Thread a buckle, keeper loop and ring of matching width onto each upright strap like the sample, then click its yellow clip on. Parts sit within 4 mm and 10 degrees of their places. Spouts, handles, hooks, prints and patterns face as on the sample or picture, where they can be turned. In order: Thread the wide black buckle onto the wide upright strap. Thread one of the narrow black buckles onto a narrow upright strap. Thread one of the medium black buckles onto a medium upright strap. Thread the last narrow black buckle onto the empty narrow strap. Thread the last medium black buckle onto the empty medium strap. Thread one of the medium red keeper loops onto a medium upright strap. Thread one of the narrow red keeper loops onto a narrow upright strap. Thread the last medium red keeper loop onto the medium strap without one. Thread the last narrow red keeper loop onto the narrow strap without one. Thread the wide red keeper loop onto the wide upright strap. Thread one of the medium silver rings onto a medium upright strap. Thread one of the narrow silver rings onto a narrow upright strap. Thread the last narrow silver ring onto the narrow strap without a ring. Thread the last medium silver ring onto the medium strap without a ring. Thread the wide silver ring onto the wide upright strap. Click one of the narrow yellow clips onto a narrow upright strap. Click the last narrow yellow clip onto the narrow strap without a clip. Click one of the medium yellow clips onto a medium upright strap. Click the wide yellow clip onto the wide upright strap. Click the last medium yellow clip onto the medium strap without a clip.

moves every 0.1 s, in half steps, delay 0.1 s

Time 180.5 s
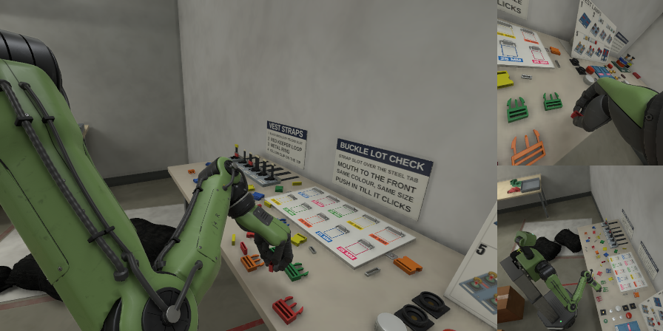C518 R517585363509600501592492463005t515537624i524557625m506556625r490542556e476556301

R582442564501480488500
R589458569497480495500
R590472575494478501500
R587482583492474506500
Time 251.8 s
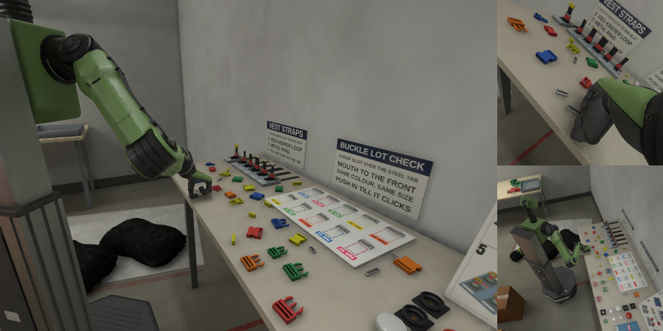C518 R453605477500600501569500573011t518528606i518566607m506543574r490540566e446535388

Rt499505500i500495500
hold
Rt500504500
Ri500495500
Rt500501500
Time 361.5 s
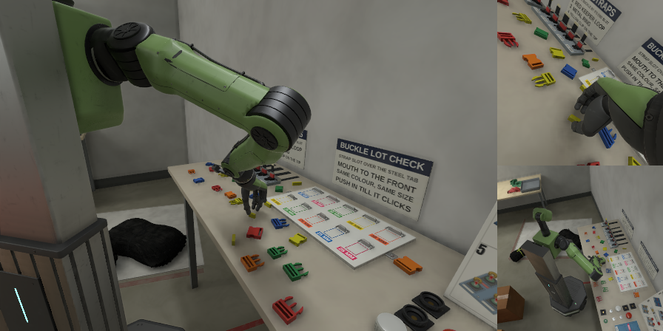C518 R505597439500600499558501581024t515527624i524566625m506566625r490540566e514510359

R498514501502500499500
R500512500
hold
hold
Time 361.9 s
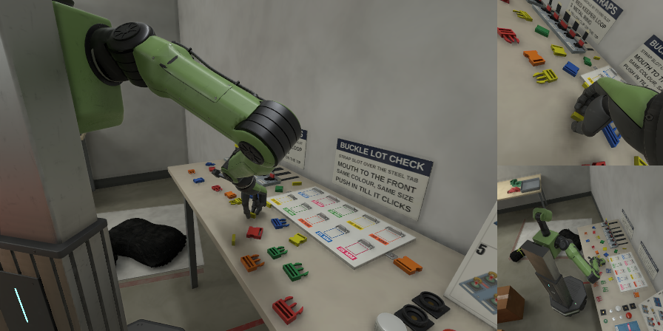C518 R505600439500600500558500581024t515527624i524566625m506566625r490540566e510516355

hold
R498500501t500504500i500495500m500495500
hold
Rt500504500i500495500m500494500
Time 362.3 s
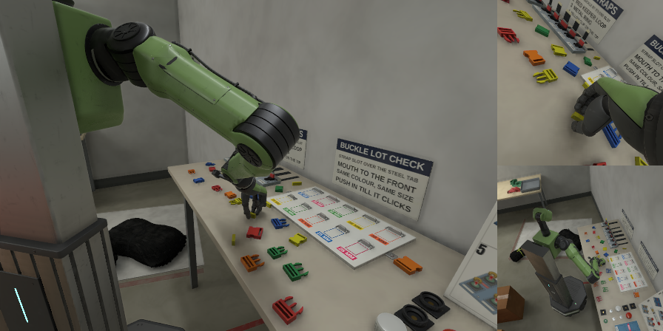C518 R505600439500600500558500581020t515529624i524564626m506564626r490540566e509516355

Rt500504500i500495500m500494500
R500500500i500495500m500494500
Rt500503501i500494500m500494500
Rt500503501i500494500m500494500
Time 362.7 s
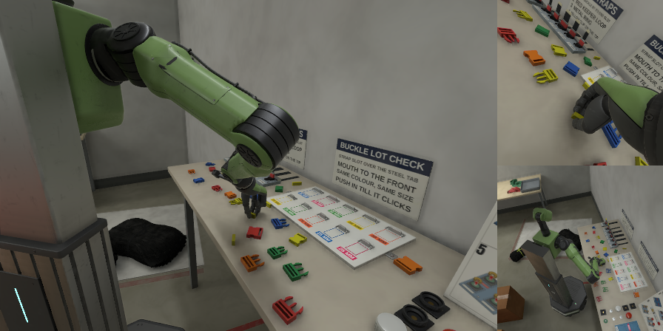C518 R505600439500600500558500581009t515533624i524558626m506557626r490540566e509516355

Rt500504500i500494500m500494500
Rt500505498i499498499m500498498
Rt501514495i498495497m499495496r500500498
Rt502522492i498492496m499492495r500500497
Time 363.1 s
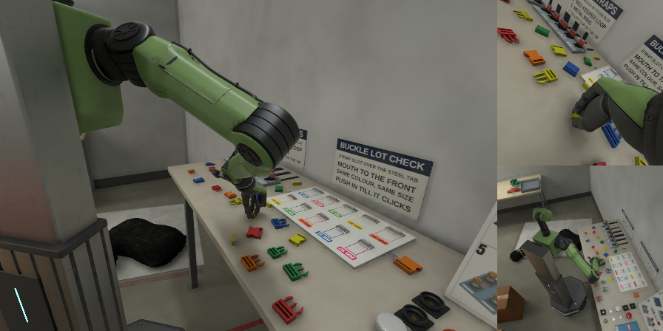C518 R505600439500600500558500581006t515534625i524554626m507554626r490540566e509516355

Rt503523491i498490496m499490495
Rr500500497
Rt503521492m499489494r500500497
hold
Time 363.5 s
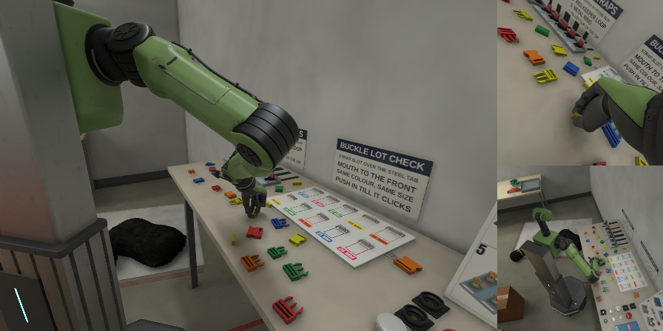C518 R505600439500600500558500581003t515536624i524555625m506554625r490540562e509516355

Rr500500497
hold
R500492500
R500480500498500501500i497489496r500501498
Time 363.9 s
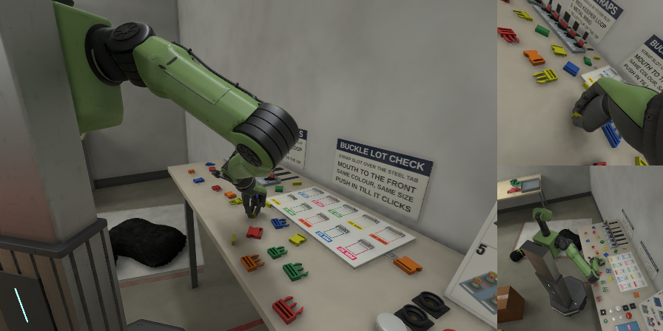C518 R505600439500600500558500581003t515536624i524555625m506554625r490541559e509516355

R505466504496500497500
R515452508495502494500
R537450524498508487500i498489495r500501499
R569458543504516478500
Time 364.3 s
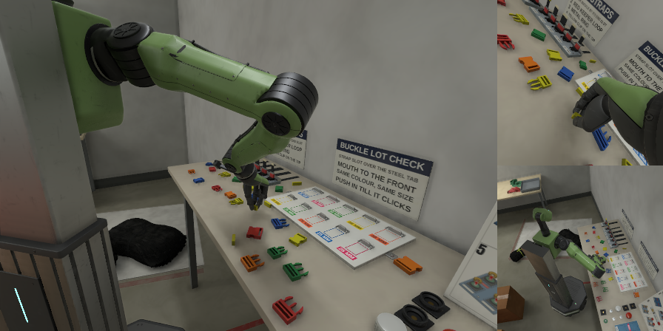C518 R508592440503600498559500581003t515536624i523555626m506554625r490541557e518504364

R594466553510520470500
R602474556511524472500
R603478562511528477500
R602478572509534482500
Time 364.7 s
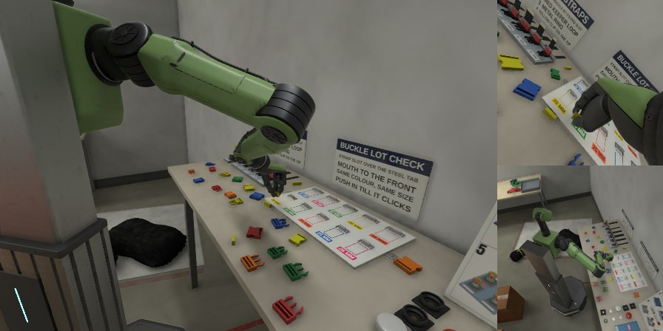C518 R529585452522597503570482569003t515536624i524554625m506554625r490542557e518509367

R587478583508536489500t502521492r500501499
R564480591504532500500
R545478596502528508500
R520472606501524515500
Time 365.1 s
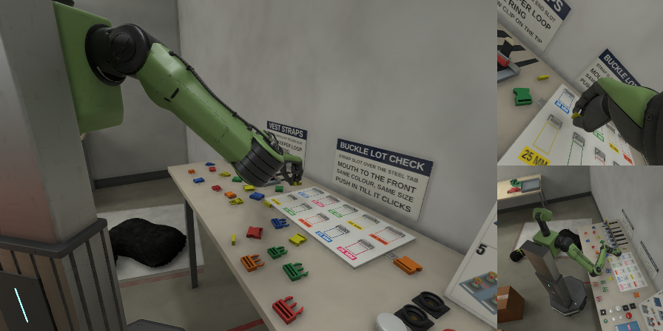C518 R545581470527596500584476548003t515536624i524554625m506554625r490543556e507535379

R499464613502518521500
R482460606502510521500
R476460586500504518500
R481468559502500513500
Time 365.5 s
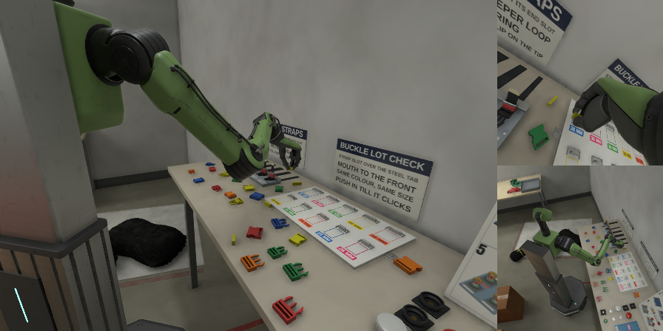C518 R544574493512599498592490537003t515536624i524554625m506554625r490543556e498544410

R487478536502500508500
R493488517
hold
hold
